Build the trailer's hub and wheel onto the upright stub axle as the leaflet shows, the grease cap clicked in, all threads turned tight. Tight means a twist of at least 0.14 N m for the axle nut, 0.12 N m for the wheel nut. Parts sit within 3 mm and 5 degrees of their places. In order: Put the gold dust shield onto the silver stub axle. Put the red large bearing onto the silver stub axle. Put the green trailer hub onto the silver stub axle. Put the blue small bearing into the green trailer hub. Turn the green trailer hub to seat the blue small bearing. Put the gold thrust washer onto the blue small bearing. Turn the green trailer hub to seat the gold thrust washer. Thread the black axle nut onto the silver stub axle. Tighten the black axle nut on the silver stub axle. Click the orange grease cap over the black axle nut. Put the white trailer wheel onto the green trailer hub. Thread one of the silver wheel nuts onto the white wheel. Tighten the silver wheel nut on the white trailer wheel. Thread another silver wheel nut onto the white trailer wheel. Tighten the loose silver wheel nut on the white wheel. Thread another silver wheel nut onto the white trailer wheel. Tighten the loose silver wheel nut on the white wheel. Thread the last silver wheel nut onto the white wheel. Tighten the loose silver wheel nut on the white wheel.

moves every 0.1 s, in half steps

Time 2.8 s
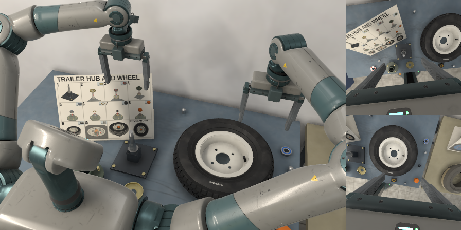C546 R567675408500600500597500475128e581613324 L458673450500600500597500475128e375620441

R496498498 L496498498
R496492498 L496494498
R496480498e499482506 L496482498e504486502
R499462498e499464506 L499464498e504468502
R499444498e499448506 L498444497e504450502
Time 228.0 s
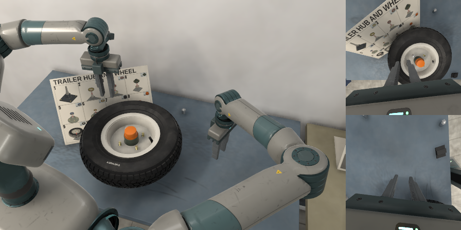C546 R542738426500600500437500423039e573652348 L436696462500600501599501485027e351637460

B511504511
B522509522
B533513532
B540516540
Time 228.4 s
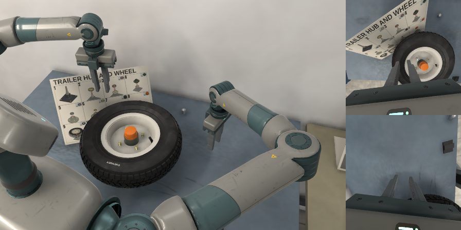C546 R537737440500600500441500419039e571652366 L429696471499600501600501490027e344637465

B544518544
B543518543
R497494492 L497494492 B538516538
B530512531
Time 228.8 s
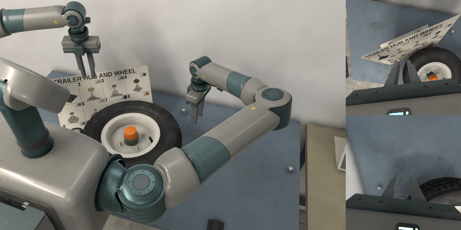C546 R521738474500600499451499413039e566652403 L410697492499600500600501503027e328637474

B519508520
B508503509
L504496492500500500500
L504494492
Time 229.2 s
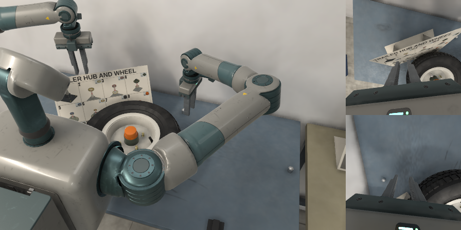C546 R516737483501600499455500411039e563652414 L404697496500600500600500506027e322637476

hold
hold
hold
hold
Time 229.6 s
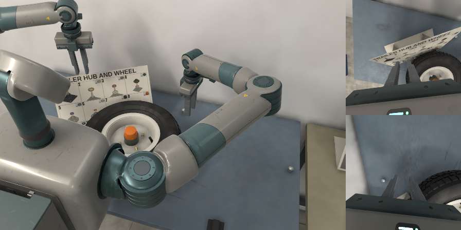C546 R516738483500600500455500411039e563652414 L405696496500600500600500506027e323637476

hold
hold
hold
hold
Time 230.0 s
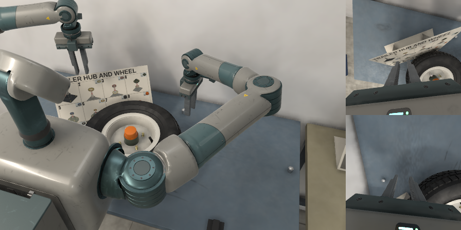C546 R516737483500600500455500411039e563652414 L405696496500600500600500506027e323637476

hold
hold
R516494488
R538492477
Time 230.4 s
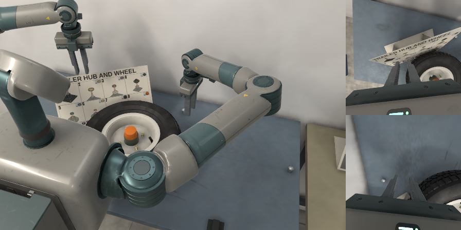C546 R516738482500600500455500411039e563652414 L405696496500600500600500506027e323637476

R571490462
R596492448
R614496439
R621500435
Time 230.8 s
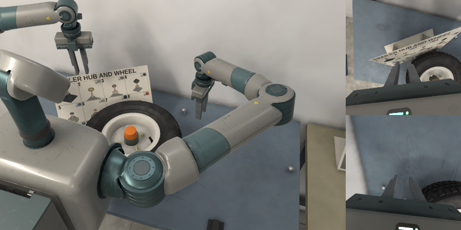C546 R527737477500600500455500411039e571652403 L405696496500600500600500506027e323637476

R622502433e551504407
R621504432e545502409
R622504433
R622506433
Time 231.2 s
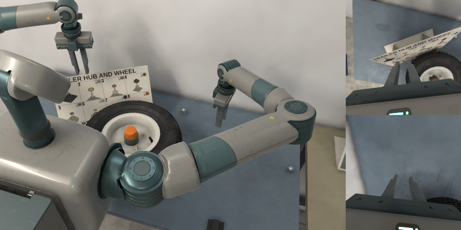C546 R550737465500600500455500411039e579653386 L405696496500600500600500506027e323637476

R622508433
R622510433
R621512435
R621514435e517510430
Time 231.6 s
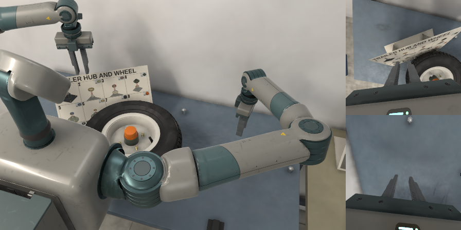C546 R568739456500600500455500411039e584655372 L405696496500600500600500506027e323637476

R621516435e514510435
R621516435e510506440
R621520435
R619522436
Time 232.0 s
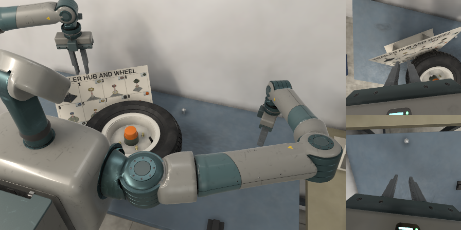C546 R590742444500600500455500411039e587657361 L405696496500600500600500506027e323637476

R619526436
R616532435
R615538437
R608544441
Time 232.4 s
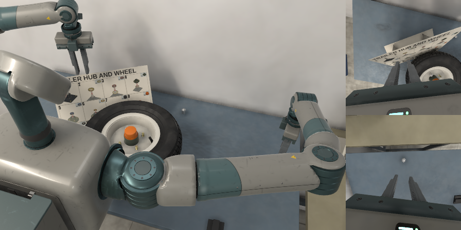C546 R608747435499600500455499411039e587659354 L405696496500600500600500506027e323637476

R587552453
R562558466
R533558480e498516517
R513554490e497516520
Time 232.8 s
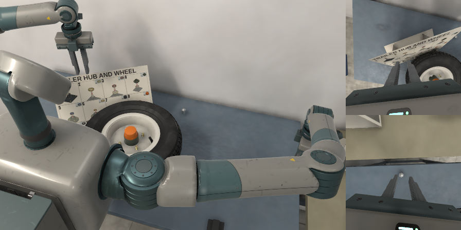C546 R622757427499600500455499411039e587663354 L405696496500600500600500506027e323637476

R504536495e498508517
hold
R499504498
hold
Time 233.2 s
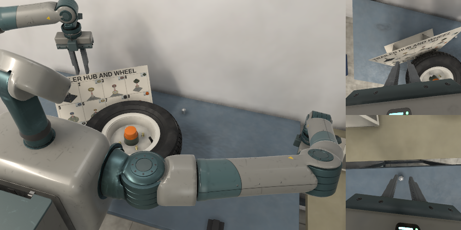C546 R623762427500600500455500411039e587664356 L405696496500600500600500506027e323637476

hold
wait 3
R494496499
hold
hold
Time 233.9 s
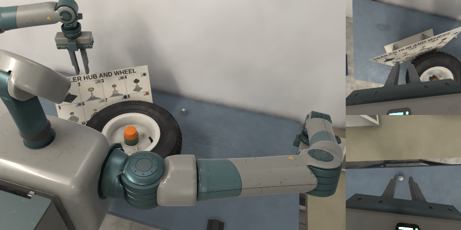C546 R623762427500600500455500411039e587664356 L405696496500600500600500506027e323637476

R497496500
R497496500
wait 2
R500506503500502500500
R502518509500504500500
R502532509
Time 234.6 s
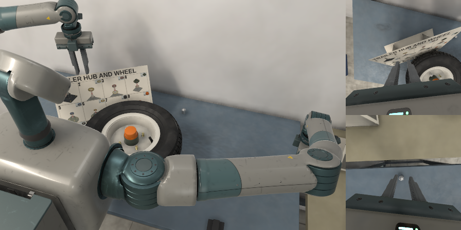C546 R623763428500600500454500411039e587664357 L405696496500600500600500506027e323637476

R502538509500504500500
R501536504
R498530501
hold
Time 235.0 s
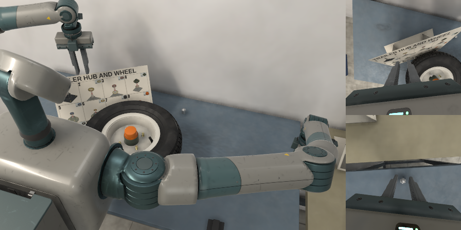C546 R623769429500600499452499412039e586667360 L405696496500600500600500506027e323637476

hold
hold
hold
R499498498502500499461
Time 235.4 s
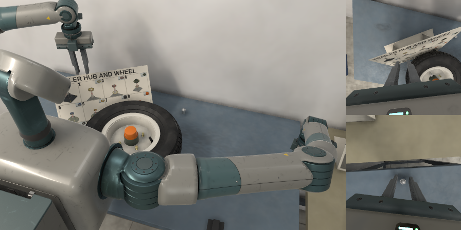C546 R623771429500600499452499412039e586667361 L405696496500600500600500506027e323637476

hold
hold
hold
R496486498
R496468498
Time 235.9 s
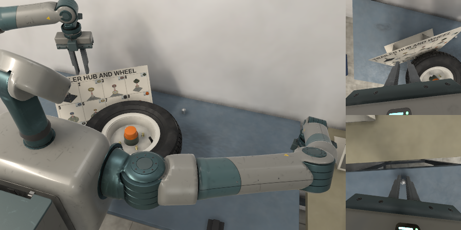C546 R623771429500600500452500412018e586667360 L405696496500600500600500506027e323637476

R489448498
R477434500
R453426500500498500500
R424422499498496501500
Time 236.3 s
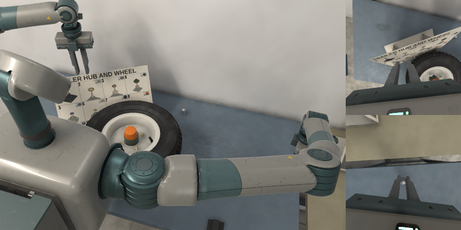C546 R620762429501600500452501412018e587664356 L405696496500600500600500506027e323637476

R400422500
R383424500498496501500
R376430501498496501500
R368434501498494501500e500480480 Le504502502
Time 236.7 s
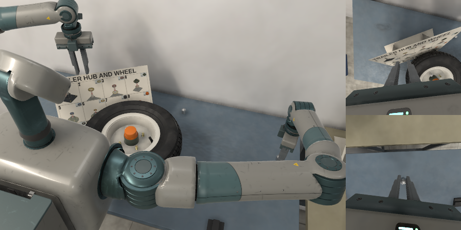C546 R606751429501600500454500411018e588660348 L405696496500600500600500506027e323637476

R367438499e500482490
R364442499500494503500e499482498
R364444499
R363448500500494503500
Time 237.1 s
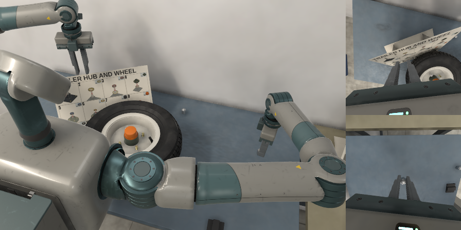C546 R585742430501600500457501410018e588657346 L405696496500600500600500506027e323637476

R361450501
R361452501498494501500
R360454503
R360456500498494501500e496476558
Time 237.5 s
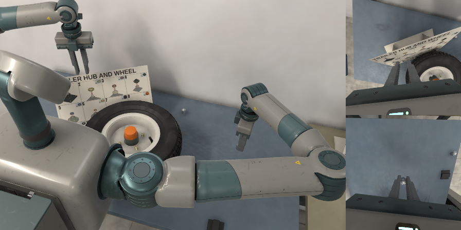C546 R563734430501600500459500409018e587655350 L405696496500600500600500506027e323637476

R358456501
R360458500498494501500
R360460500
R358462501500494503500
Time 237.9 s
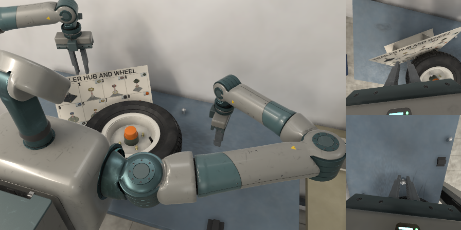C546 R538726431501600500462500407018e586651362 L405696496500600500600500506027e323637476

R358464501e475466604
R357466499500494503500e468462611
R359468498
R357470499500496500500
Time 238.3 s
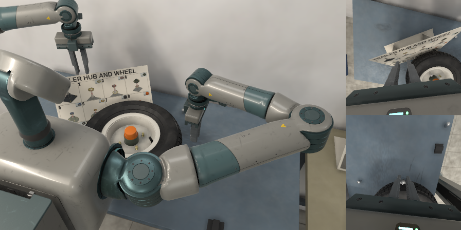C546 R515721431501600500465500406018e581645379 L405696496500600500600500506027e323637476

R358470501500496500500
R358474501500494500500e425460636
R357478499e413460635
R357482499500494503500e401464631
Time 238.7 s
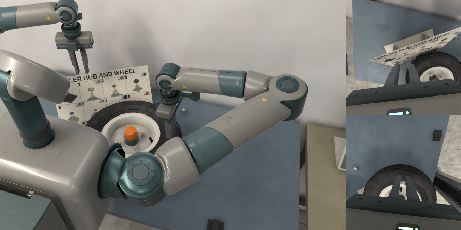C546 R493717432502600500467500406018e570639401 L405696496500600500600500506027e323637476

R357488499
R363496500500494503500
R382508499
R413520497
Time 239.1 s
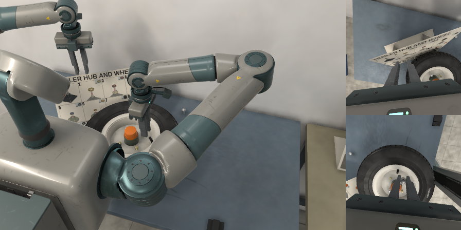C546 R470716432501600500470500405018e552635422 L405696496500600500600500506027e323637476

R449524498
hold
R493508498
hold
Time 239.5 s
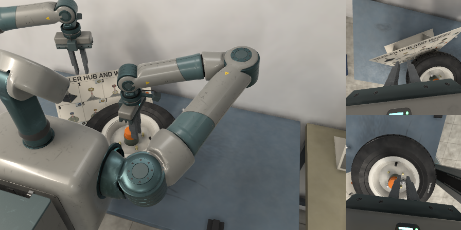C546 R464719432500600500470500405018e547637427 L405696496500600500600500506027e323637476

hold
hold
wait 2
R503498498
hold
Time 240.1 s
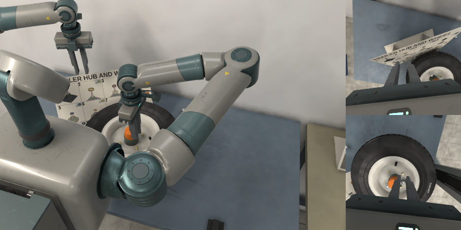C546 R464719432500600500470500405018e547637427 L405696496500600500600500506027e323637476

hold
R502500496
hold
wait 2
R500508500
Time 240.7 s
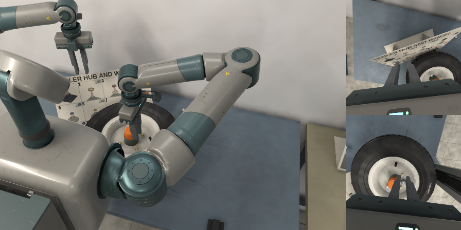C546 R464719432500600500470500405018e547637427 L405696496500600500600500506027e323637476

R500520500
R500538500e496524508
R499550498
R500558497
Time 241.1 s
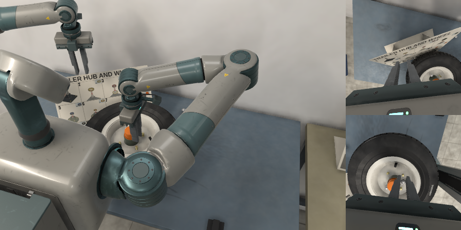C546 R464724433500600499470500405018e547640428 L405696496500600500600500506027e323637476

R500560497
R502552496
R500540497
R500530497
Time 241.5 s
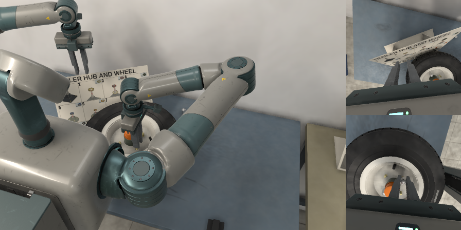C546 R464733432500600499470499405018e546647430 L405696496500600500600500506027e323637476

R500524497
R500516497
hold
hold
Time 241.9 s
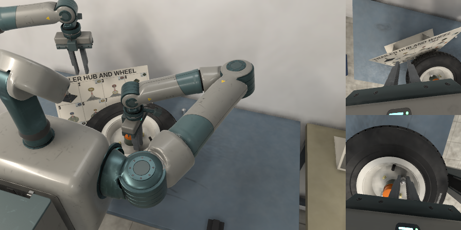C546 R464736432500600500470500405018e546650430 L405696496500600500600500506027e323637476

hold
R498500497500540500500
R495500494500580500500e497504502
R494500492500614500500
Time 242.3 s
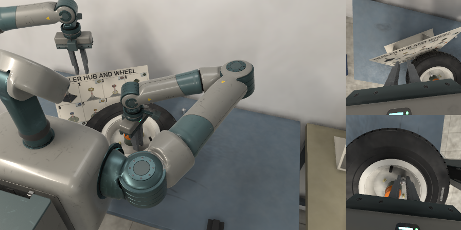C546 R464736432500600500448500415018e546651430 L405696496500600500600500506027e323637476

R494500492500626500500
R492500493500630500500
R491500494500632500500e495516504
R490500497500632500500e494510505
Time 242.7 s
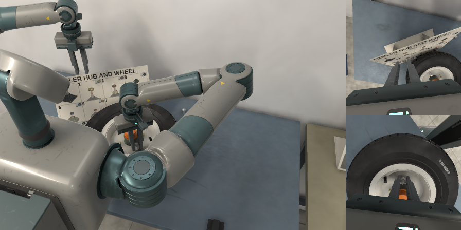C546 R463736431500600500408500462018e546653431 L405696496500600500600500506027e323637476

R490500497500632500500
R490500500500630500500
R491500502500624500500
R494500502500590500500
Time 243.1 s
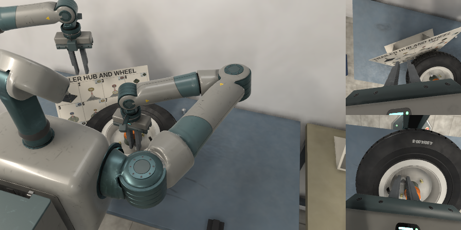C546 R462736431500600500406500533018e545655432 L405696496500600500600500506027e323637476

R497500500500550500510
R500500500500520500507e502498499
hold
hold
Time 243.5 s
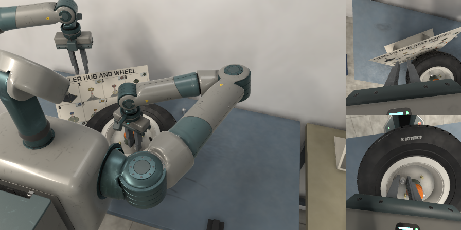C546 R461737431500600500415500553025e545655432 L405697496500600500600500506027e323637476

R500498497500492500500
R502498496500454500500
R506498495500408500500
R509498496500374500500e508488494
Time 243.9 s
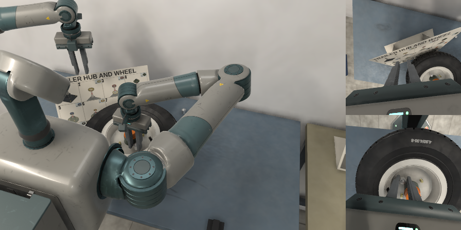C546 R462737431500600499404500526025e545655432 L405696496500600500600500506027e323637476

R510498497500358500500e508484494
R510498497500354500500e506478495
R510498500500352500500e508486494
R508498501501350502500e507488492
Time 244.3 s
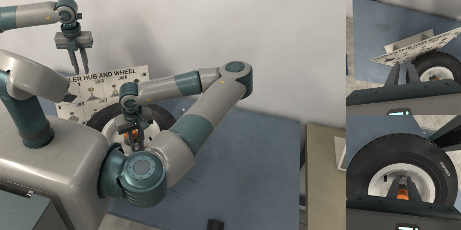C546 R463737431500600499415500447025e546652431 L405696496500600500600500506027e323637476

R508500504501350502500
R506498505500352500500e505488496
R505498506500360500500e503486498
R504498505500398500500e499486498
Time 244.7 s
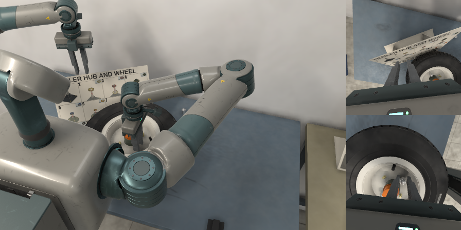C546 R464737432500600500471500404025e546650430 L405696496500600500600500506027e323637476

R501498502500442500475
hold
hold
R500498497
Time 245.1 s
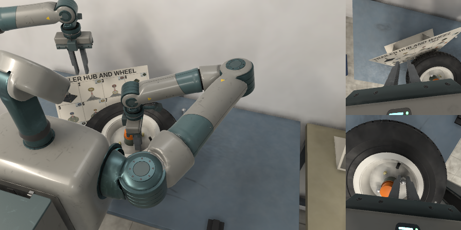C546 R464737433501600500496500400018e546649430 L405696496500600500600500506027e323637476

R500498497500508500500
R499498496500546500500
R498498491500592500500
R497498490500628500500e500514500
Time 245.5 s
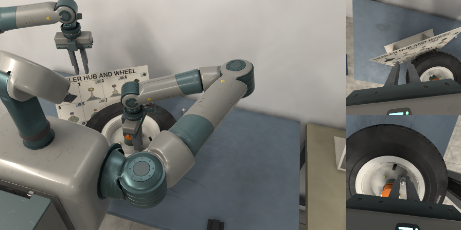C546 R464737432501600500476500403018e546650430 L405696496500600500600500506027e323637476

R494498489500642500500e503516500
R493498490500646500500e497516502
R491498492500648500500e495516504
R490498493500648500500e494516505
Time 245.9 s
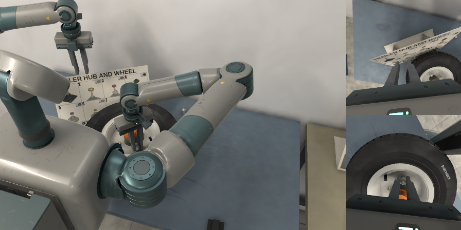C546 R463737431500600499409500459018e546652431 L405696496500600500600500506027e323637476

R489498496500650500500e494514505
R489498498500650500500e494514505
R490498500500642500500
R493498500500602500500
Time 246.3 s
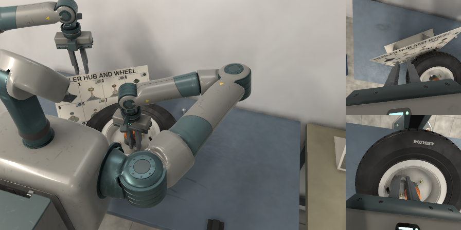C546 R462737431500600500405500531018e545654432 L405696496500600500600500506027e323637476

R497498500500556500500
R499498498
hold
hold
hold
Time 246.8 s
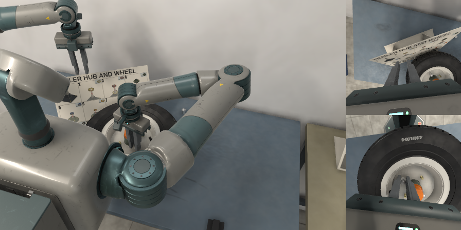C546 R461737431499600500415500553018e545656432 L405696496500600500600500506027e323637476

R500498497500500500510
R500498497500500500507
hold
hold
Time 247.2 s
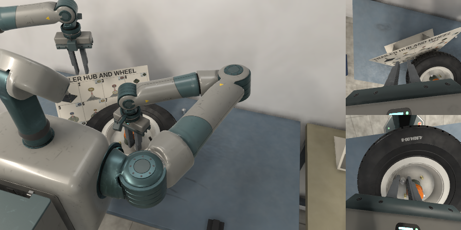C546 R461737431499600500415500553025e545655432 L405696496500600500600500506027e323637476

R502500496500476500500
R505500496500432500500
R509498496500388500500e504488495
R510498497500364500500e508480494
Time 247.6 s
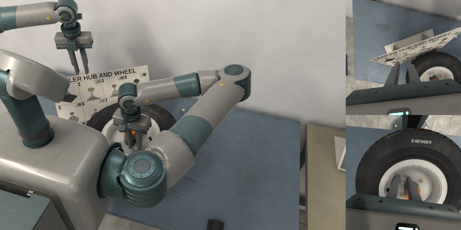C546 R462737431500600499404500526025e545655431 L405696496500600500600500506027e323637476

R510498497500354500500e508480494
R510498500500352500500e508484494
R508498501500352500500e506486495
R508498504500352500500
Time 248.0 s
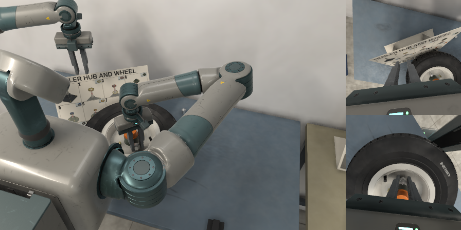C546 R463737431500600499415500447025e546652431 L405696496500600500600500506027e323637476

R508498507500352500500e506486495
R506500508500352500500e505488496
R505500506501376502500e504488495
R501498502501420502500e500494497
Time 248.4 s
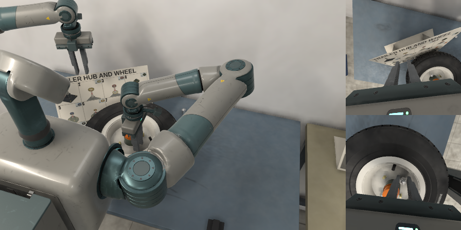C546 R464737433501600500480500402025e546650430 L405696496500600500600500506027e323637476

R502498499500462500475
hold
hold
hold
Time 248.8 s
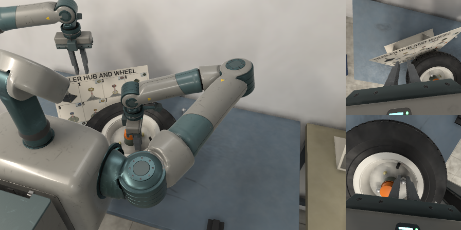C546 R464737433501600500497500400018e546649430 L405696496500600500600500506027e323637476

R499498496500526500500
R500498493500570500500
R497498490500612500500e504512499
R496498488500636500500e504514499
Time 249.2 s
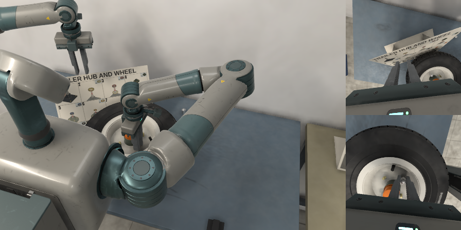C546 R464737432500600500458500409018e546650430 L405696496500600500600500506027e323637476

R494498489500644500500e498516501
R493498490500648500500e501516502
R491498492500648500500e500518503
R491498494500650500500e495518504
